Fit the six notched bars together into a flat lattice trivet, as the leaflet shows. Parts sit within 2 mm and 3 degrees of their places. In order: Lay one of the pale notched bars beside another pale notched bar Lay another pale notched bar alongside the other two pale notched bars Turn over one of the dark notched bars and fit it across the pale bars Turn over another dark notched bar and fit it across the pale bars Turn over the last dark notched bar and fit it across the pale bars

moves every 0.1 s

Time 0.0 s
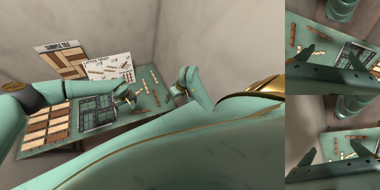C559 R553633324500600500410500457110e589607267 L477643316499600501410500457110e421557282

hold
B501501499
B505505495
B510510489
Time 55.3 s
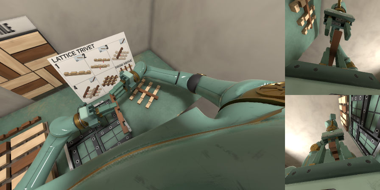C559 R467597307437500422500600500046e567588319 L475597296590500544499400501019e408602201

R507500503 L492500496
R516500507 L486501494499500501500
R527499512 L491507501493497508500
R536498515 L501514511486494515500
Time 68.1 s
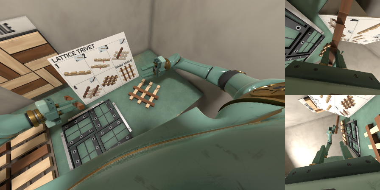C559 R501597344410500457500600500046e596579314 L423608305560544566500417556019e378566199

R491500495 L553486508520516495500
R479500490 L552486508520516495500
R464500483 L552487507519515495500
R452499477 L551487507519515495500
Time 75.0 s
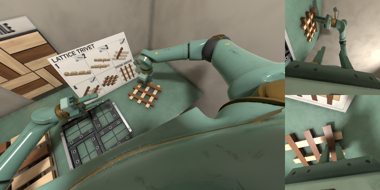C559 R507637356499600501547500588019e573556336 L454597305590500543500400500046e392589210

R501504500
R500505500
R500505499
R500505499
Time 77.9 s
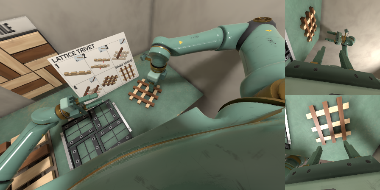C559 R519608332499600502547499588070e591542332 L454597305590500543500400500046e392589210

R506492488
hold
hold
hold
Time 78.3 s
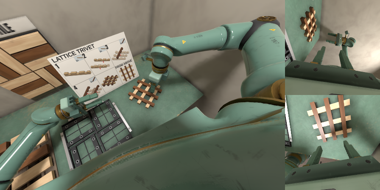C559 R520607330499600501547499588070e593542332 L454597305590500543500400500046e392589210

hold
hold
hold
hold
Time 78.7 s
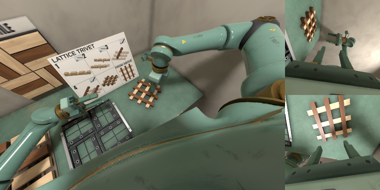C559 R520607330499600501547500588070e593542332 L454597305590500543500400500046e392589210

hold
hold
hold
hold
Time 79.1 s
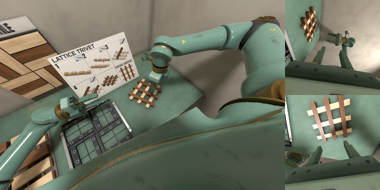C559 R520607330499600501547500588070e592542332 L454597305590500543500400500046e392589210

done
